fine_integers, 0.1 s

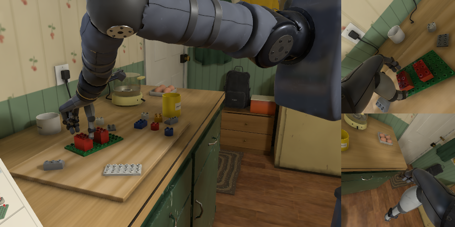R 465 -208 252, 0 0 -100, 100 0 0, 96, tips 15 -12 123, 21 106 124, 4 106 125, -13 107 122, -28 104 102. L 436 554 75, 1 0 -100, -90 -44 -1, 60, tips 14 -8 124, 24 -83 125, 6 -84 125, -10 -41 58, -22 -41 52. Base. Camera -374 703 390, 83 -46 -31, -49 -87 0
46455,-20811,25207,22216,22208,-15,9600,1494,-1202,12307,2111,10563,12424,395,10632,12533,-1255,10667,12163,-2815,10435,10224,43599,55359,7519,-26645,16593,-113,6017,1420,-824,12450,2370,-8316,12550,613,-8366,12502,-964,-4067,5820,-2212,-4127,5230,0,0,0

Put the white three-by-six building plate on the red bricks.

46441,-20847,25197,22217,22206,-4,9600,1492,-1200,12307,2113,10562,12425,393,10631,12533,-1256,10666,12164,-2816,10434,10224,42464,54989,8902,-26642,16599,-115,7187,1526,-275,12445,2360,-8977,12533,603,-8941,12497,-974,-4060,6207,-2212,-4027,5530,1,3,0
